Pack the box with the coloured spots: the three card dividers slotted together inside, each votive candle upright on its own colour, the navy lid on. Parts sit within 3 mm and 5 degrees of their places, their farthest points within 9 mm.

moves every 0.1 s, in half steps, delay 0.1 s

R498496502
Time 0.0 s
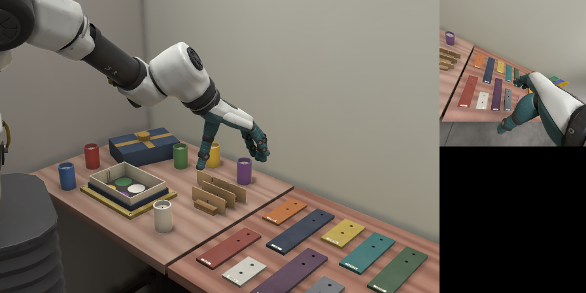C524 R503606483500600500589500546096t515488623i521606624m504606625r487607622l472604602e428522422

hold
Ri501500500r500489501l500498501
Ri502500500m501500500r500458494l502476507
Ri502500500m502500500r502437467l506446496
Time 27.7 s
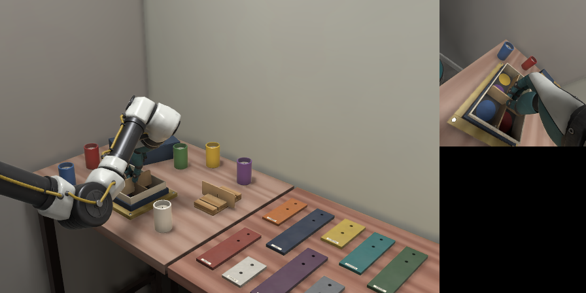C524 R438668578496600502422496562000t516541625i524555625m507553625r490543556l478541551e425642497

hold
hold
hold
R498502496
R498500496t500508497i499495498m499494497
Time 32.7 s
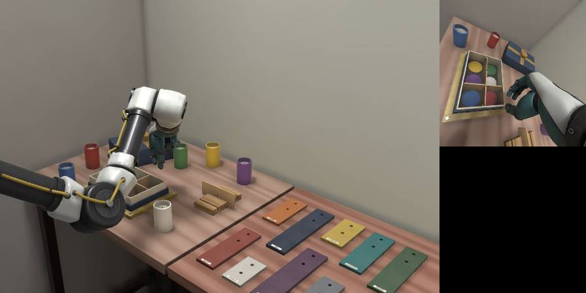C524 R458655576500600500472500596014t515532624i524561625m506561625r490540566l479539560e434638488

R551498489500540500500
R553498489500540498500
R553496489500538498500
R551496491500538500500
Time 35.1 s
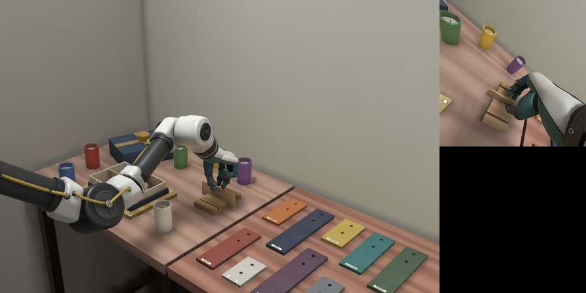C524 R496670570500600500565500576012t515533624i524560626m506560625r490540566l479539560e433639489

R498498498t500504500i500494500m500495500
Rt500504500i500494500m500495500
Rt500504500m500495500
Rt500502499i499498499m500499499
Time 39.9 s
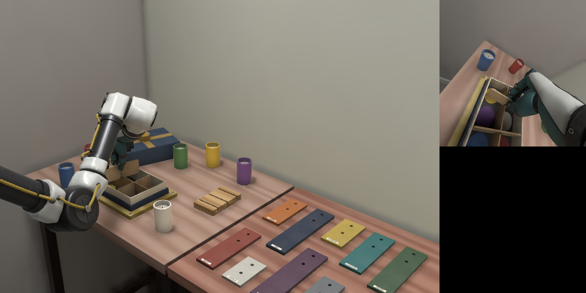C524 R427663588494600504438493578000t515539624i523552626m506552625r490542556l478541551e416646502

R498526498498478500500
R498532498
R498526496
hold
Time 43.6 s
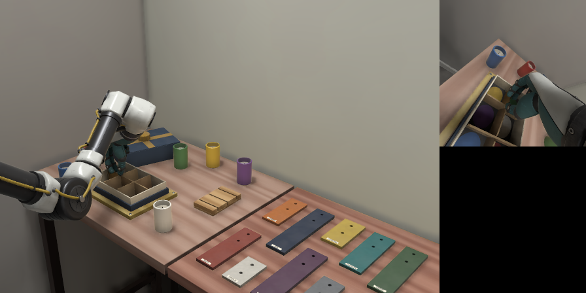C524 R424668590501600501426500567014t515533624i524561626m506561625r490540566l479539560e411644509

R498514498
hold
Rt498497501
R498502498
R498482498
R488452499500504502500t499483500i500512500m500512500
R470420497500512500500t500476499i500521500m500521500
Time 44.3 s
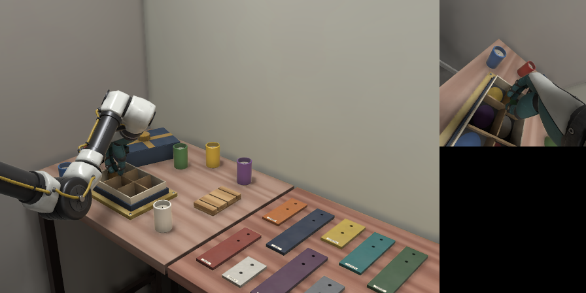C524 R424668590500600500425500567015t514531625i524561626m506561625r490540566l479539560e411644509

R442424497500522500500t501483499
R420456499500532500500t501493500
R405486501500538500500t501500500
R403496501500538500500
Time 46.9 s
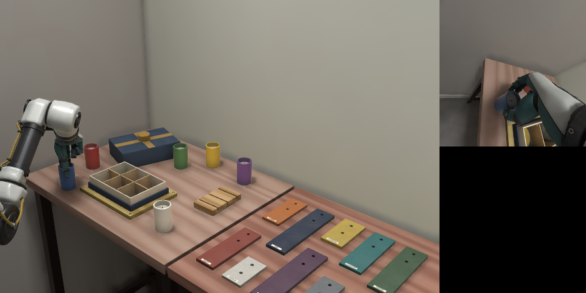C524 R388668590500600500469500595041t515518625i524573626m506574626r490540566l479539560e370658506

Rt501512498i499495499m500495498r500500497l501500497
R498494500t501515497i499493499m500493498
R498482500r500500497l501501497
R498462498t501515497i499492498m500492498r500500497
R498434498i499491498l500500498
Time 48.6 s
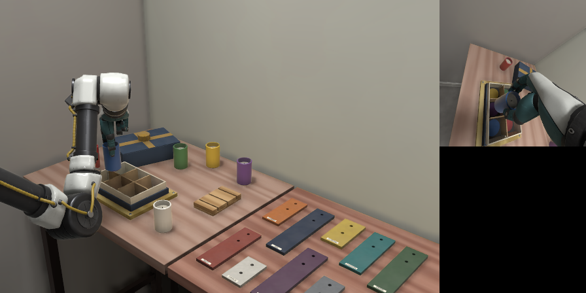C524 R427644574500600500469501595038t515520624i523573626m506573625r490542556l478542551e422647494

R545516466
R520518484
R507510495
hold
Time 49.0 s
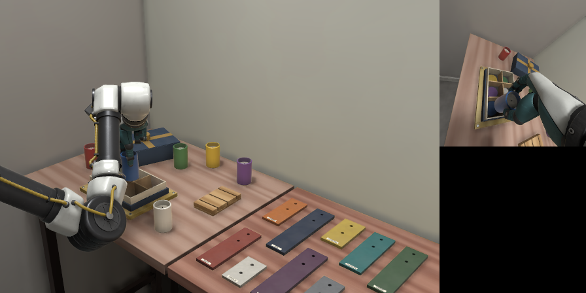C524 R438647567500600500469500595038t515520624i523573626m506573625r490542556l478542551e436641478

hold
hold
R496512500
R494532499500500502500
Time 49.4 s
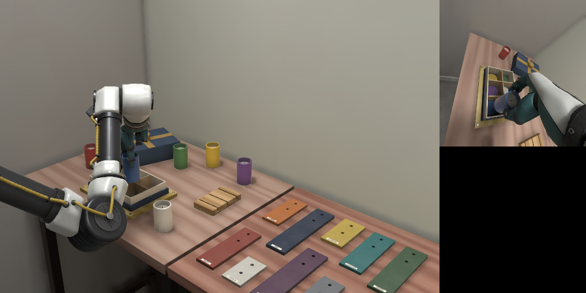C524 R439648567500600500469500595038t515520624i523573626m506573625r490542556l478542551e436640477

R494554499
R498562498
R498558498
R498546498
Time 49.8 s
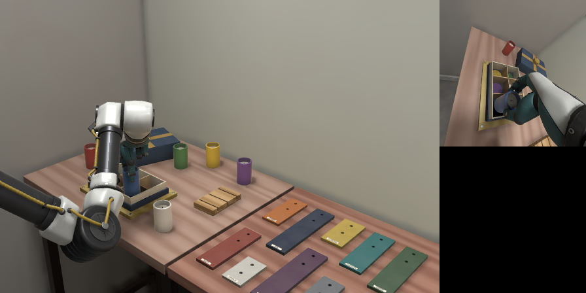C524 R438660567499600499469500595038t515520624i523573626m506573625r490542556l478542551e434645475

R496530500
R496518500
hold
R498498498
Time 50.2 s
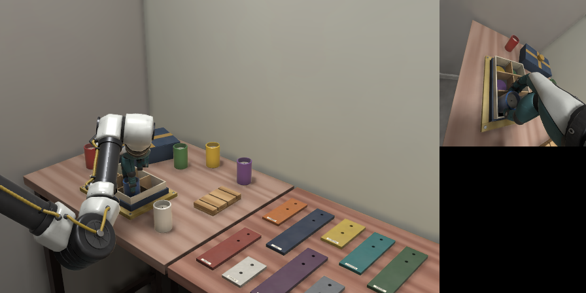C524 R438667567499600499469500595038t515519624i523573626m506573625r490542556l478542551e431648473

hold
Rt500515497r500501500
hold
Rt500507499i500496499m500496499
Rt501500500i500500501m500499500r500499500
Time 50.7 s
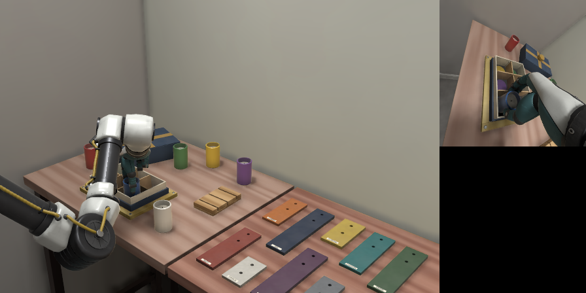C524 R438667567499600500469500595038t515520624i523573626m506573625r490542556l478542551e431648473

R498494500t500498500i500502500m500502500
Rt500496500i500504500m500504500
Rt500495500i500508499m500506500r500499502l500499501
Ri500506500r500499506l501497503
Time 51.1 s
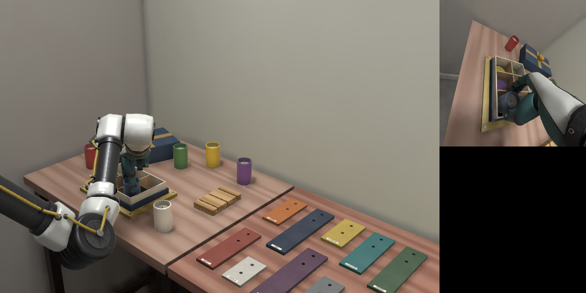C524 R438666567499600499469500595045t515516624i524576626m506576626r490541556l478542551e431648473

Rt500499500i500503500r500500505l501498505
R498494498r500500503l500499503
R496476500r500500502l500500502
R491454505t500498500i500502500m500503500r500500502l500500502
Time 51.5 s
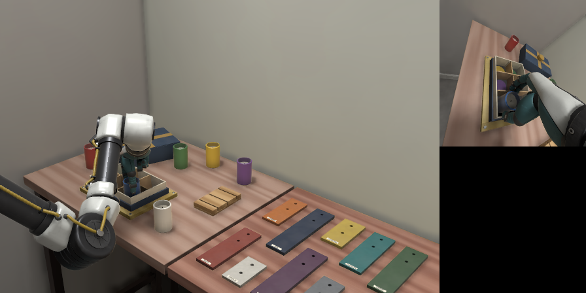C524 R438666567499600499469500595052t515514624i524581626m506580626r490541561l478539555e431648473

R475442530502504498500r500500502
R459444557500508498500r500500502l501500502
R445464577500510498500r500500502
R436484589500512500500r500500502l500500502
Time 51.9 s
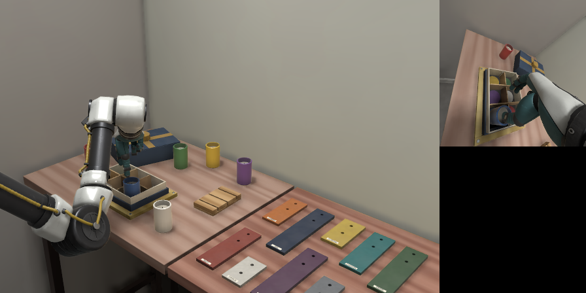C524 R433655575500600500472500596056t515512624i524582626m506582626r490541564l479539558e425649484

R431496592500512500500
R432496590500512498500
R434496588500512498500
R434496590500514498500
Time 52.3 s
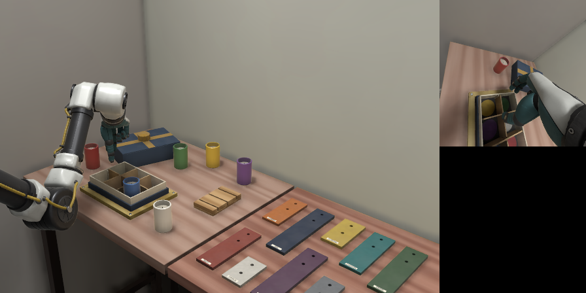C524 R419655594500600500481500598056t515512624i524582626m506583626r490541566l478539559e403650507

R436496591500512498500
R434498590502512498500
R434498590502512498500
R438502585502512500500
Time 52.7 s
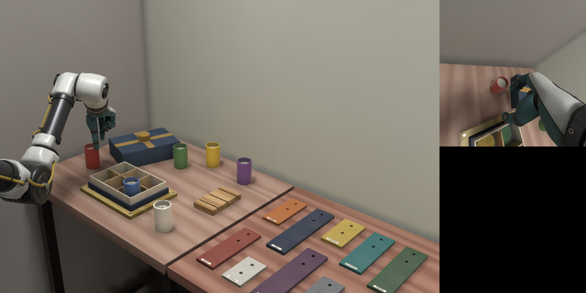C524 R405655613500600499489501599056t515512624i524582626m506583626r490541566l478539559e385642522

R456514560502510500500
R477528532
R493522509
hold
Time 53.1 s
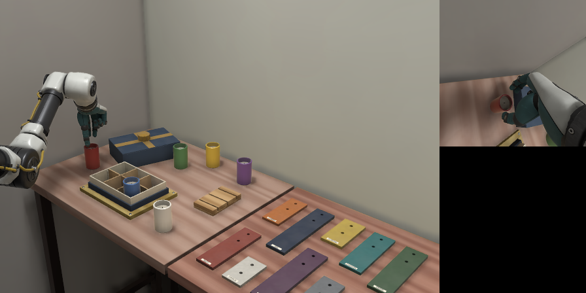C524 R398659624500600499495501600056t515512624i524582626m506583626r490541566l478539559e378635528

R498498500
hold
hold
R498512498
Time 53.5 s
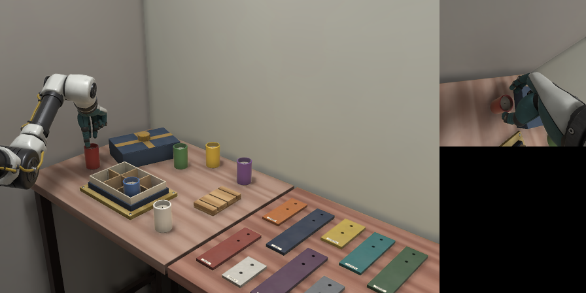C524 R398659624500600500495500600056t515512624i524582626m506583626r490541566l478539559e377635528

R498528496
R498538496
R500532498t500505500i500496500m500495500
R498518498
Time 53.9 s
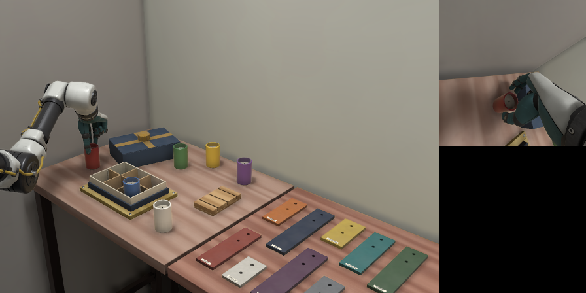C524 R398665624500600500495500600056t515512624i524582626m506582626r490541566l478539559e377637527

R498508498t500505500i500495500m500495500
Rt500504500i500494500m500495500
Rt500504500i500494500m500495500
Rt500504500i500493500m500494500
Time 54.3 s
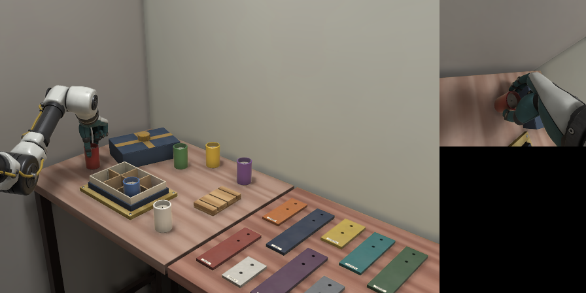C524 R398668624500600500495500600044t515517624i524576626m506576626r490541566l478539559e377638526

Rt500498500i500496500m500497500
Rt500505499i500497499m500498499
Rt501512498i499495498m500496498r500500497l501501498
R498494498t501517497i499494498m500495498
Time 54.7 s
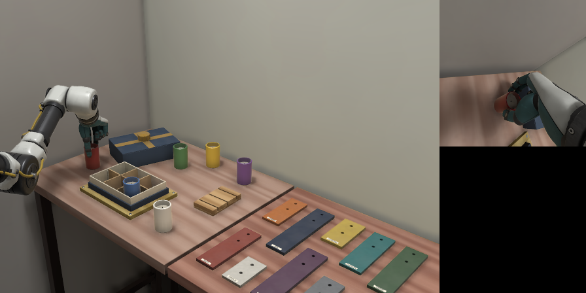C524 R398668624500600500495500600040t515517624i524572626m506573625r490541566l478539559e377638526

R498480498m500494498r500500497l501501497
R498460498i499492499m500493498r500500497
R498434498l500500498
R498408498r500500497l500500498
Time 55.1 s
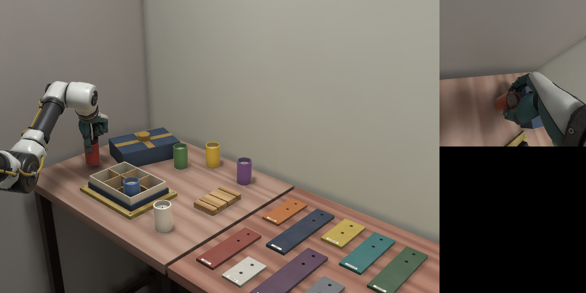C524 R398663624500600500495500600039t515519624i524572625m506573625r490541562l479540556e377637527

R511400487
R533410465r500501497l500501498
R557442443
R573468430r500501498l500501498
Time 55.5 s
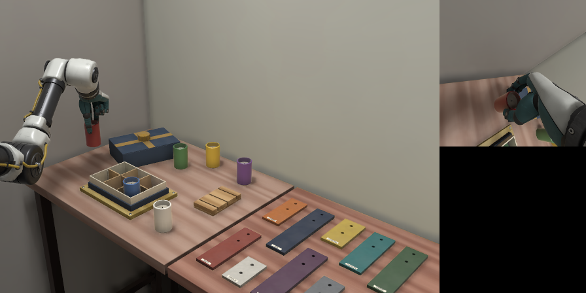C524 R402645619500600500495500600038t515519624i524572626m506573625r490541558l479541553e380633529

R579490425
R581496423r499501498l500501498
R579496425
R579494425
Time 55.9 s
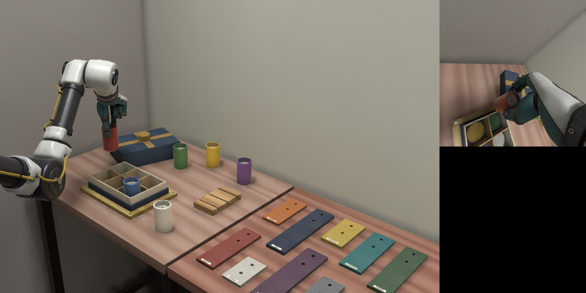C524 R419644604500600500495500600038t515519624i524572626m506573625r490542556l478542551e393639522

R577494425
R579496423
R579496423
R579496425
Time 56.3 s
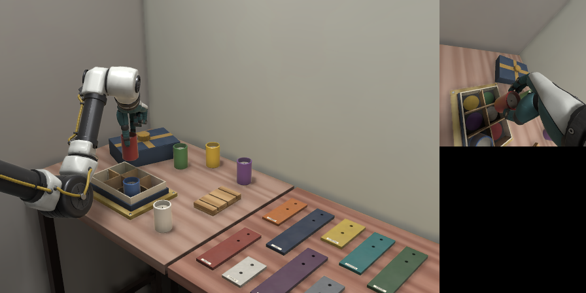C524 R436644589500600500495500600038t515519624i524572626m506573625r490542556l478542551e411643509

R564504438
R540516459
R516518481
R503510494
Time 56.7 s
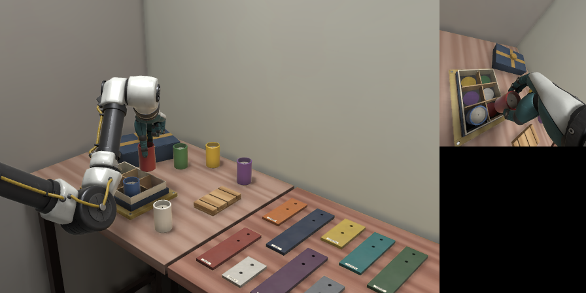C524 R448646579500600500495500600038t515519624i524572626m506573625r490542556l478542551e428642493

R498500498
hold
hold
hold
R498512498
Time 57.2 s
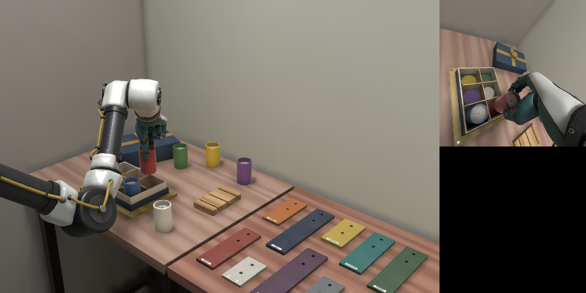C524 R448648578500600500495500600038t515519624i524572626m506573625r490542556l478542551e428643491

R496532498
R496554498
R498562498
R498558498
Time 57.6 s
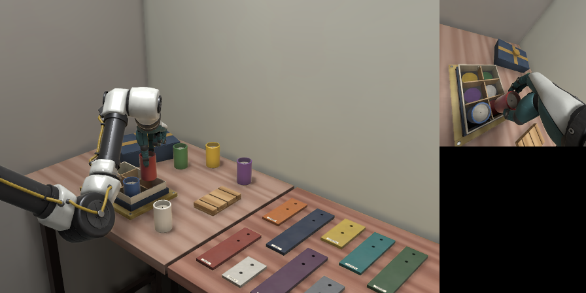C524 R448654578500600500495500600038t515519624i524572626m506573625r490542556l478542551e427645489

R496546498500500500500
R496530498
R498516500
R498506500
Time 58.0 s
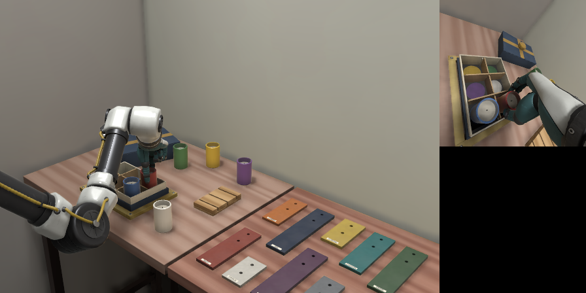C524 R448665578499600500495500600038t515519624i524572626m506573625r490542556l478542551e425649486

hold
hold
hold
Rt500508499i500496499m500497499
Rt500499500i500499500m500499500
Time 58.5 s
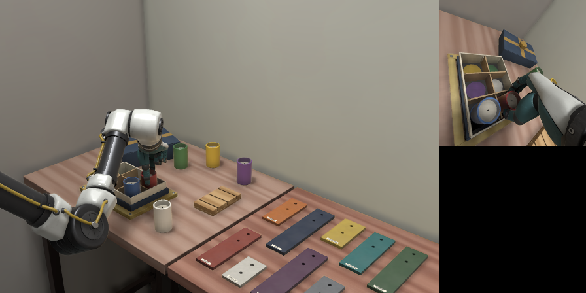C524 R448667578499600500495500600038t515519624i524572626m506573625r490542556l478542551e424649486

Rt500498500i500502500m500502500
R498494498t500496500i500504500m500504500
Rt500495500i500508500m500507500r500499502l500499501
Rt500497500m500505500r500498506l501498505
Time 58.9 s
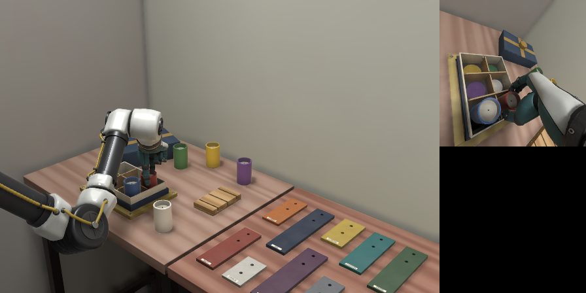C524 R448666578499600500495500600045t515516624i524575626m506576625r490542556l478542551e424649486

Rt500499500i500503500r500499505l500499503
R498484500l501498505
R498462500r500500502l501499504
R496444498500500498500t500498500i500502500m500502500
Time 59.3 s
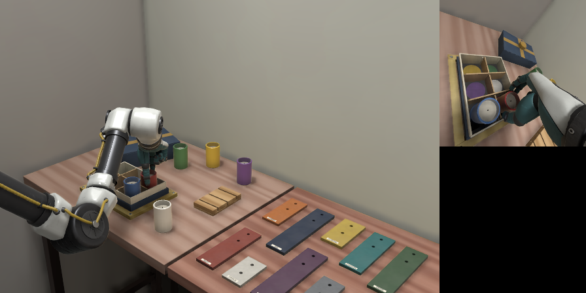C524 R448665578499600500495500600052t515513624i524580626m506580625r490541561l478540556e425649486

R496440498r500500502l500500502
R498454498r500500502l500500502
R498476500r500500502
Rr500500502
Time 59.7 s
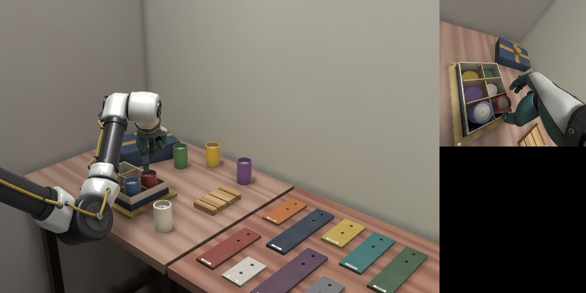C524 R448655578500600500495500600055t515512624i524582626m506582625r490540564l478539559e427646489

hold
R498496498
hold
R498488498e500492498
R498476498e498480500
R498462500e496466502
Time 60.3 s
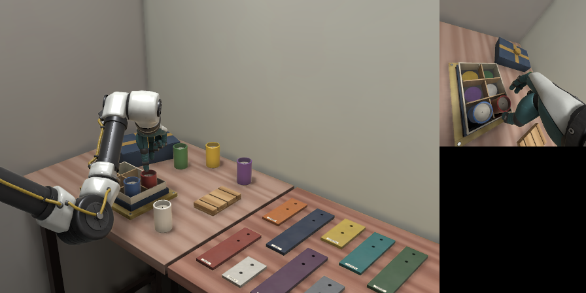C524 R448655578500600500495500600055t515512624i524582626m506582625r490540566l479539560e427645489

R496454498e494458501
R496446498e494452501
R498446498e494450501
R498446500e494450501
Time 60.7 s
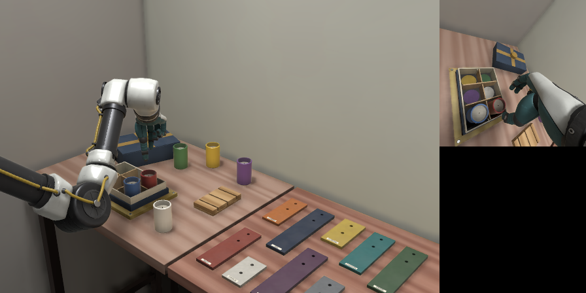C524 R448646578500600500495500600055t515512624i524582626m506582625r490540566l479539560e426637490

R498452500e494452501
R498458500e494456497
R498458500502500498500e494456497
R498454500e494454497
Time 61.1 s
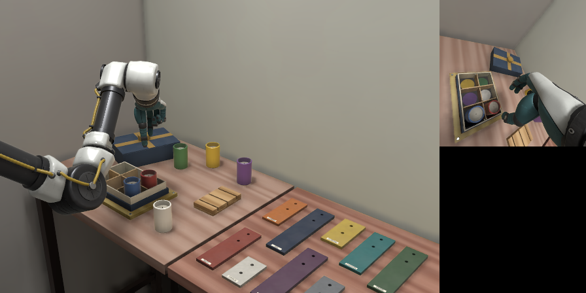C524 R448636578500600500495500600055t515512624i524582626m506582625r490540566l479539560e424627491

R496454498500500500500e496452500
R496458498e496452500
R496458498e496454500
R498456498e496454500
